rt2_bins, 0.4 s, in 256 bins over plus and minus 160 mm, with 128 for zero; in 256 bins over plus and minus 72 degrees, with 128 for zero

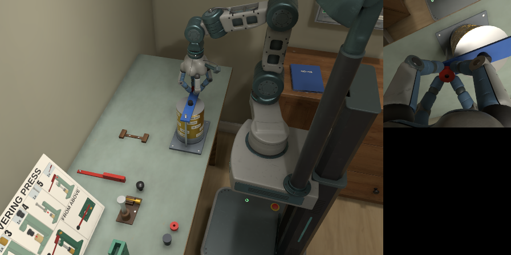R 374 -140 1003, 0 0 -100, 91 41 0, 23, tips 0 -21 156, 21 0 157, 0 21 156, -21 0 156. Base. Camera 109 864 1878, 18 -66 -73, -96 -27 0

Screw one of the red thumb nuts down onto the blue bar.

0 128 128 128 128 128 40 242 128 128 128 128 128 128 128 128 128 128 128 128 128 128 128
